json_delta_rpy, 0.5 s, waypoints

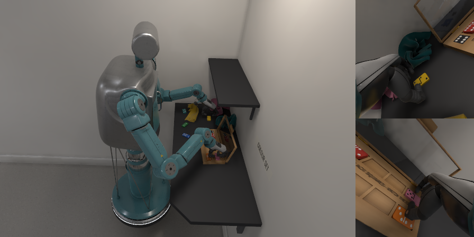R 495 -118 11, 0 0 -100, 100 2 0, 19, tips 17 24 107, 18 70 108, 6 45 64. L 482 266 22, 0 -1 -100, -100 6 0, 22, tips 17 -21 106, 17 -73 108, 6 -44 74. Base. Camera 262 -981 961, 0 79 -61, 100 2 3

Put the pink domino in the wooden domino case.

{"right": {"position": {"x": -10.8, "y": 0.2, "z": 36.3}, "grip": 0.18, "thumb": {"thumb_x": 0.0, "thumb_y": -0.5, "thumb_z": 0.0}, "index": {"index_x": 0.0, "index_y": -0.1, "index_z": 0.0}, "middle": {"middle_x": 0.0, "middle_y": -1.4, "middle_z": 9.0}}, "left": {"thumb": {"thumb_x": -0.1, "thumb_y": 0.2, "thumb_z": 0.0}, "index": {"index_x": 0.0, "index_y": -0.1, "index_z": 0.0}, "middle": {"middle_x": 0.0, "middle_y": 0.0, "middle_z": 0.1}}, "base": {"forward": -1.0, "left": 0.0, "turn_left": 0.0}}
